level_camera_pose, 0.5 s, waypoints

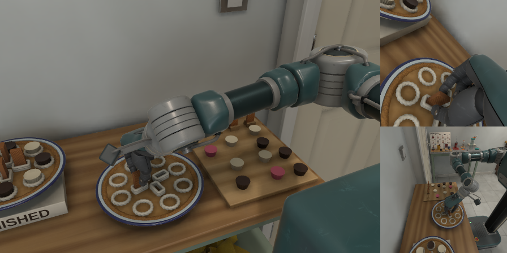R -104 454 497, -6 100 8, -59 -10 80, 10, tips 15 29 124, 15 65 125, 7 43 71, -10 41 62, -21 39 56. Base. Camera 528, 0 56 83, 100 0 0
R474614374494600508441490580010t500500500i500500500m500500500r500500500l500500500 B500500500

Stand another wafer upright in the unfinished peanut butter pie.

R474610374494600508441490580019t500494500i500506500m500501504r500499504l501500504
